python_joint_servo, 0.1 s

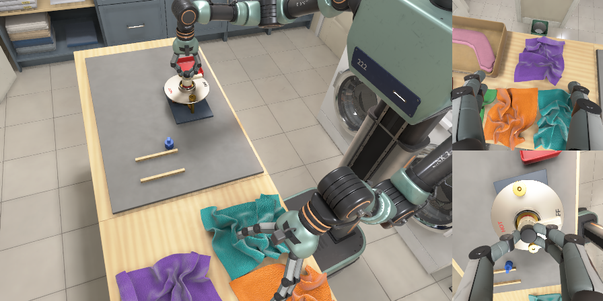R joints 12 53 88 53 -101 -167, 455 -529 167, 0 0 -100, -97 26 0, 18, tips 0 -19 145, 12 17 146, -12 17 147. L joints 24 0 113 0 -102 90, 603 238 279, 58 0 -82, 0 -100 0, 126, tips 0 75 145, 12 -74 147, -12 -74 147. Torso joints 792. Base. Camera 810 391 933, -33 -53 -78, -89 44 7
right.servo_j([0.215, 0.931, 1.536, 0.924, -1.765, -2.906])
right.gripper.move(0.018)
right.move_thumb(0.000, -0.019, 0.145)
right.move_index(0.012, 0.017, 0.146)
right.move_middle(-0.012, 0.017, 0.147)
left.servo_j([0.419, 0.005, 1.974, 0.004, -1.773, 1.573])
left.gripper.move(0.126)
left.move_thumb(0.000, 0.075, 0.145)
left.move_index(0.012, -0.074, 0.147)
left.move_middle(-0.012, -0.074, 0.147)
torso.move(0.792)
base.move(0.000, 0.000, 0.000)

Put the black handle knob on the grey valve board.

right.servo_j([0.215, 0.937, 1.540, 0.930, -1.768, -2.898])
right.gripper.move(0.004)
right.move_thumb(0.000, -0.003, 0.139)
right.move_index(0.012, 0.006, 0.142)
right.move_middle(-0.012, 0.004, 0.142)
